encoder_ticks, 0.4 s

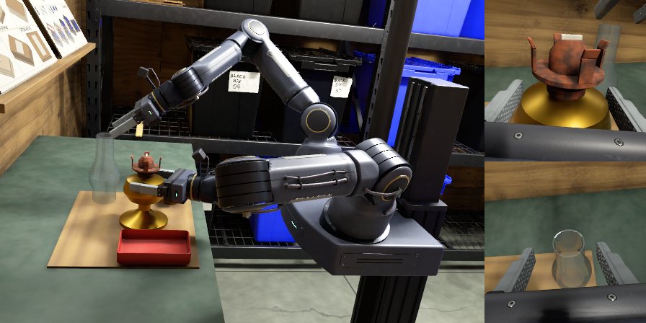R joints 23 41 46 102 68 -41 84, 640 -153 217, 80 3 -60, 3 -100 -1, 74. L joints 20 82 44 114 164 76 -64, 560 -32 123, 94 -35 -3, -35 -94 0, 99. Torso joints 549. Camera 526 1059 561, -18 -93 -32, -98 15 11
2307,2509,2572,3204,2817,1580,3003,74,2277,2980,2543,3350,3909,2909,1319,99,549

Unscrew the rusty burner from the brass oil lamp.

2196,2512,2583,3106,3099,1388,2905,74,2276,2979,2543,3352,3911,2910,1317,89,549
